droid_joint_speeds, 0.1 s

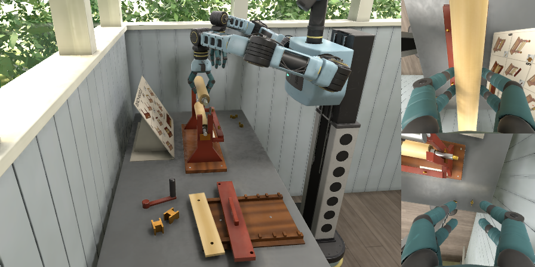R joints 123 73 -101 114 -72 105 -57, 401 -312 321, 0 0 -100, 18 -98 0, 39, tips 19 -28 130, 19 28 131, -19 28 131, -19 -28 131. L joints 109 2 -100 63 -69 91 60, 512 -33 282, 0 0 -100, 100 0 0, 36, tips 19 26 130, 19 -26 131, -19 -26 131, -19 26 131. Torso joints 675. Base. Camera 629 1270 705, -8 -90 -44, -100 9 0

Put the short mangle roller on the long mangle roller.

[0.00, 0.00, 0.00, 0.00, 0.00, 0.00, 0.00, 0.64, 0.000, 0.000, 0.000, 0.000, 0.000, 0.000, 0.000, 0.000, 0.000, 0.000, 0.000, 0.000, -0.05, 0.00, -0.03, 0.03, -0.03, -0.06, 0.02, 0.81, 0.000, 0.000, 0.000, 0.000, 0.000, 0.000, 0.000, 0.000, 0.000, 0.000, 0.000, 0.000, 0.000, 0.000, 0.000, 0.00]
